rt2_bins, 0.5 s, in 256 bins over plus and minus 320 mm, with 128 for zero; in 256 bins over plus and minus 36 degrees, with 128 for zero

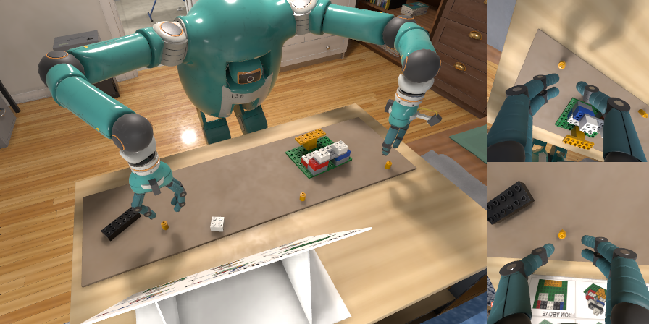R 519 -404 865, 0 1 -100, -6 100 1, 41, tips 0 -30 146, 12 28 147, -12 29 146. L 598 216 876, 0 0 -100, 45 -89 0, 25, tips 0 22 146, 12 -21 147, -12 -21 146. Base. Camera 1004 -380 1436, -67 26 -70, 41 91 -5

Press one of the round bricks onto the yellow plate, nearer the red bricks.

0 128 122 120 128 128 128 172 128 128 128 128 128 128 128 128 128 128 128 128 128 128 128 203 128 128 128 128 128 128 128 128 128 128 128 128
